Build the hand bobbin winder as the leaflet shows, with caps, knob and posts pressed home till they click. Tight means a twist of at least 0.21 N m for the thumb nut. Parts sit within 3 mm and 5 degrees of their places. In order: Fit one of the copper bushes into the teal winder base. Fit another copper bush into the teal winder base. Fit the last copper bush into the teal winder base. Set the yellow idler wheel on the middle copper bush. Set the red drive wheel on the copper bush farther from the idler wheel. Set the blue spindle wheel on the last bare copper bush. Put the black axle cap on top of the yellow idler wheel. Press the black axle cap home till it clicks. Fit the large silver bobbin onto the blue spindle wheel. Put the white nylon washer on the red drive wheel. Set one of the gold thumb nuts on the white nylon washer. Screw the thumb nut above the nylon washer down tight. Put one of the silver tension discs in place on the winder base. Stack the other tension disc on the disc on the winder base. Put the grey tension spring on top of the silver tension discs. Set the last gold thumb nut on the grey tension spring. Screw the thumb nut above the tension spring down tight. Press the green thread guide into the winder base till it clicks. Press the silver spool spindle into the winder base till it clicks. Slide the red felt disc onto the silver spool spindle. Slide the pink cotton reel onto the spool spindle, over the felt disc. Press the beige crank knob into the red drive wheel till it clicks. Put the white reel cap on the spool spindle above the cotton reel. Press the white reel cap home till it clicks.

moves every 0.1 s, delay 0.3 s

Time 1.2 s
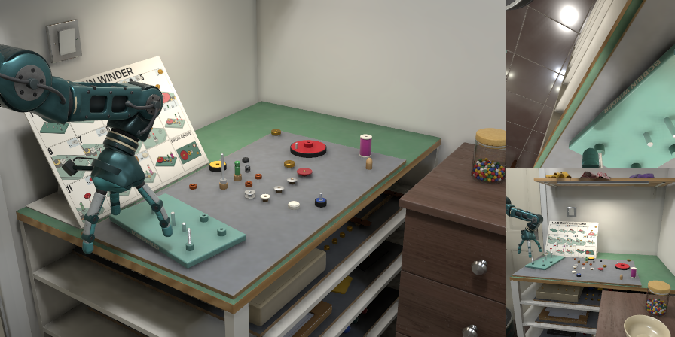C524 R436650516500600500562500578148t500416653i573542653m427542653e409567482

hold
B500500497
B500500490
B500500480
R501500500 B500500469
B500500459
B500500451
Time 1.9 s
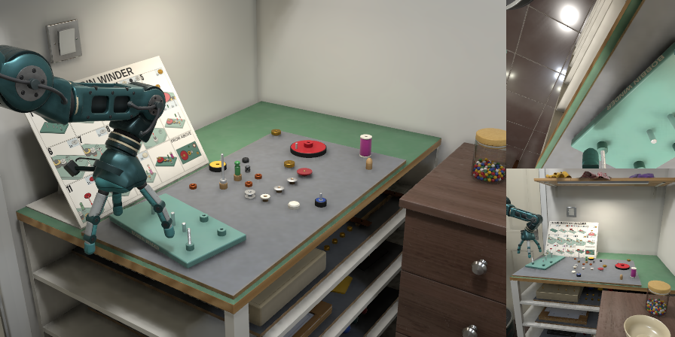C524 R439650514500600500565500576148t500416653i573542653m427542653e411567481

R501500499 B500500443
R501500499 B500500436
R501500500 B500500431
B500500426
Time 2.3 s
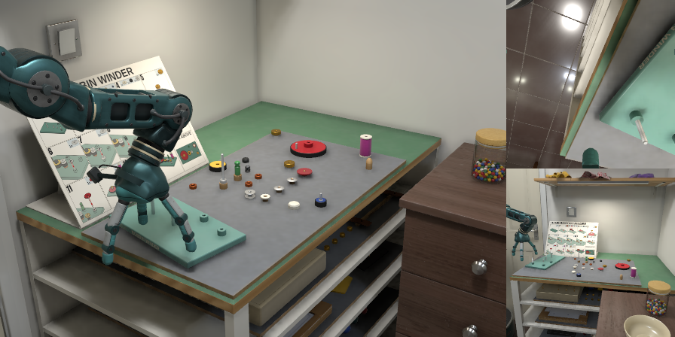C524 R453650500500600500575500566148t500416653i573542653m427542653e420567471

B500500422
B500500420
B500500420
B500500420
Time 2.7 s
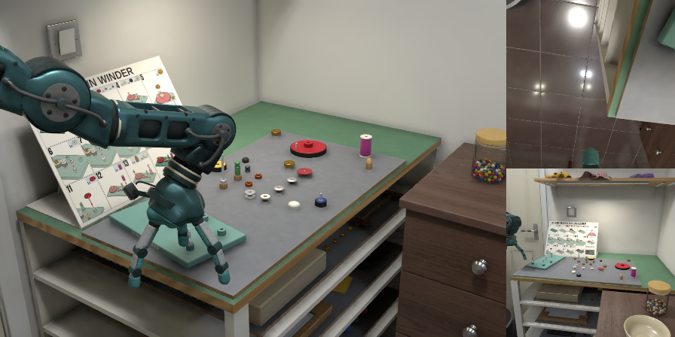C524 R470650476500600500588500548148t500416653i573542653m427542653e432566455

B500500421
B500500425
B500500430
B500500435
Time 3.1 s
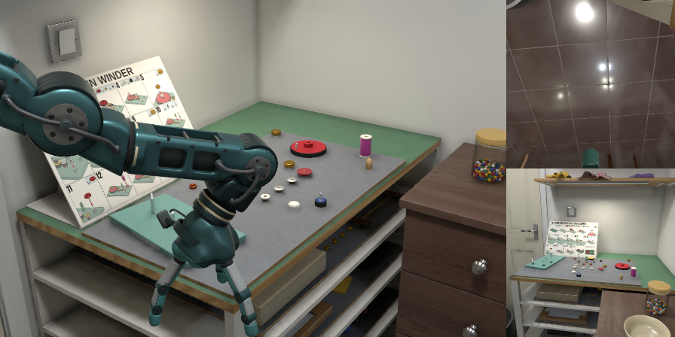C524 R482650445500600500597500526148t500416653i573542653m427542653e440566434

B500500441
B500500449
B500500458
R499500500 B500500467
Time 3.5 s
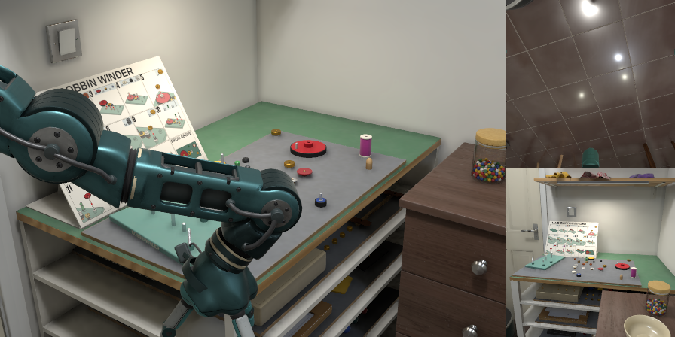C524 R486650419500600500600500506148t500416653i573542653m427542653e443566416

B500500476
B500500486
R498500500
hold
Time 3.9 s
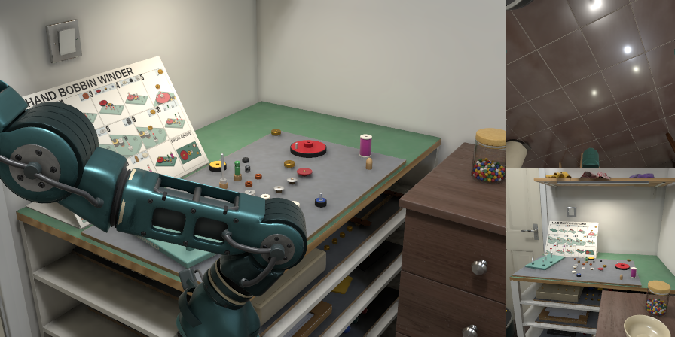C524 R486650405500600500600500496148t500416653i573542653m427542653e443566408

hold
hold
hold
hold
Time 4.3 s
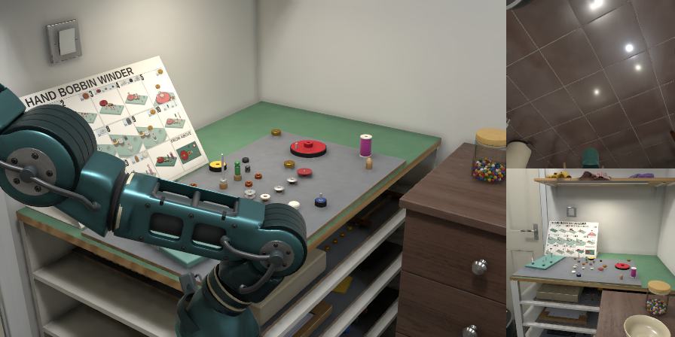C524 R486650404500600500600500494148t500416653i573542653m427542653e443566406

hold
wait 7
R494498507503503497500t500502500i499499500m501499500
R487497515506506494500t500507500i494497500m506497500
R480495521509509491500t500512500i490494500m510494500
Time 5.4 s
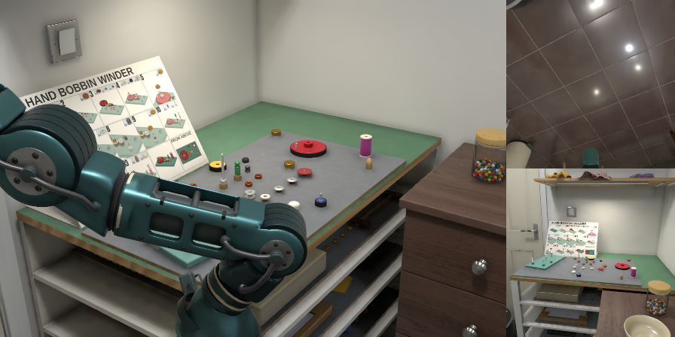C524 R486650404500600500600500495148t500416653i573542653m427542653e443566406

R476492524511512490500t500511500i490494500m510494500
R473491522511513492500t500509500i491495500m509495500
R472490521511513493500t500506500i491495500m509495500
R470489519511514494500t500504500i491495500m509495500
